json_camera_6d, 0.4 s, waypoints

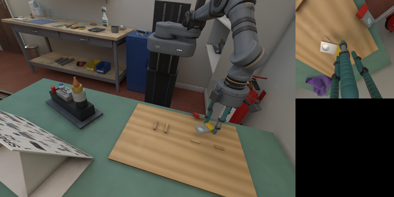R 280 114 589, -7 81 59, 21 -56 80, 47. Base. Camera 507, 8 -80 -60
{"arm": {"position": [0.280, 0.114, 0.589], "rotation": [-0.976, -0.175, 0.128, 0.206, -0.563, 0.800], "gripper": 0.047}, "base": [0.000, 0.000, 0.000]}

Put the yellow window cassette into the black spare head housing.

{"arm": {"position": [0.150, 0.052, 0.624], "rotation": [-0.996, -0.083, -0.013, 0.039, -0.595, 0.803], "gripper": 0.041}, "base": [0.000, 0.000, 0.000]}
